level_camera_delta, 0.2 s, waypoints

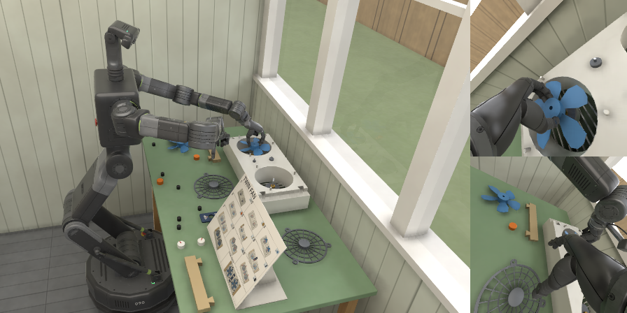R -20 1043 1663, 1 100 0, 23 0 97, 96, tips 15 -12 123, 23 106 124, 6 106 125, -10 40 66, -22 39 60. L 172 1090 1828, 0 100 1, -95 0 -32, 39, tips 16 -18 124, 23 -73 125, 6 -72 125, -10 -43 56, -22 -42 51. Base. Camera 2006, 4 54 84, 100 -6 0

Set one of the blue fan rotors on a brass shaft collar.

R500500500t500500500i500500500m500500500r500500499l500500500 L500500500500500500486t502476494i499512498m500511497r500501500l501501501 B500500500
